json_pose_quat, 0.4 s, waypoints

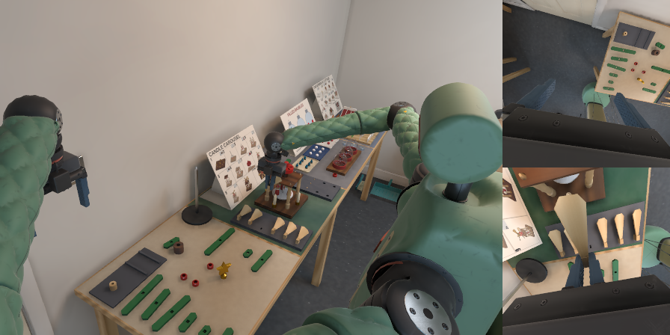R 673 -497 210, 0 2 -100, -100 -2 0, 11. L 741 363 574, 0 0 -100, 0 -100 0, 110. Base. Camera 129 680 1051, 41 -76 -50, -86 -51 6
{"right": {"position": [0.673, -0.497, 0.210], "rotation": [0.009, -0.715, 0.699, 0.007], "gripper": 0.011}, "left": {"position": [0.741, 0.363, 0.574], "rotation": [0.001, -1.000, 0.000, 0.001], "gripper": 0.110}, "base": [0.000, 0.000, 0.000]}

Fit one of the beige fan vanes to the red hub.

{"right": {"position": [0.687, -0.622, 0.293], "rotation": [0.004, -0.711, 0.704, 0.004], "gripper": 0.000}, "left": {"position": [0.741, 0.362, 0.575]}}
